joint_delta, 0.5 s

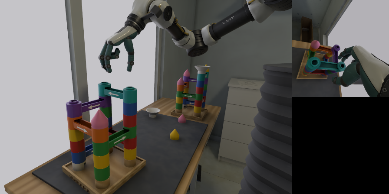R joints 7 61 116 51 -75 25, 462 -428 350, 0 0 -100, 100 -2 0, 56, tips 15 11 124, 24 82 126, 7 82 125, -10 40 66, -21 39 60. Torso joints 457. Base. Camera 684 106 410, -51 -82 -27, -85 52 2

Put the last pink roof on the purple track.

R388497537282426864500t500500500i500501500m500501500r500500499l499500500 B500500500
